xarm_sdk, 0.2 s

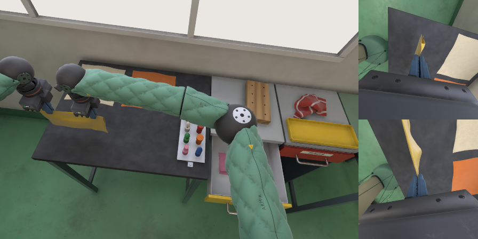R 702 356 1025, 0 0 -100, 100 0 0, 2. L 701 526 1024, -1 0 -100, 100 1 -1, 2. Base. Camera 318 33 1709, 51 -2 -86, 9 -99 7
right.set_servo_cartesian([701.6, 355.7, 1024.9, 179.8, -0.1, 90.2])
right.set_gripper_position(15)
left.set_servo_cartesian([700.7, 525.9, 1024.2, -179.6, -0.1, 90.6])
left.set_gripper_position(16)
base.move(0.0, 0.0, 0.0)

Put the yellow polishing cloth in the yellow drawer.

right.set_servo_cartesian([700.0, 334.1, 1050.6, 180.0, 0.1, 90.2])
right.set_gripper_position(0)
left.set_servo_cartesian([699.7, 504.2, 1049.5, -179.5, -0.1, 90.5])
left.set_gripper_position(0)
base.move(0.1, 0.0, 0.0)
